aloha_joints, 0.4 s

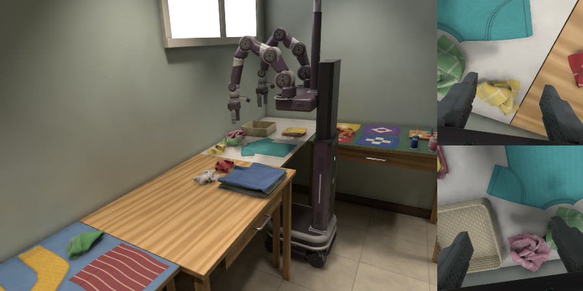R joints -20 16 22 122 0 19 20, 337 -91 1067, 0 0 -100, 1 100 0, 93. L joints 7 29 21 114 1 16 4, 386 228 1017, 0 -1 -100, -22 98 0, 75. Torso joints 857. Base. Camera -557 1855 1485, 53 -79 -32, -84 -54 -7
[0.123, 0.510, 0.372, 1.990, 0.019, 0.273, 0.077, 0.80, -0.341, 0.280, 0.391, 2.135, -0.007, 0.334, 0.354, 0.99, 0.857, 0.000, 0.000, 0.000]

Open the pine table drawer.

[0.151, 0.705, 0.372, 1.806, -0.005, 0.253, 0.308, 0.70, -0.341, 0.280, 0.392, 2.136, -0.007, 0.333, 0.354, 0.99, 0.857, 0.000, 0.000, 0.000]
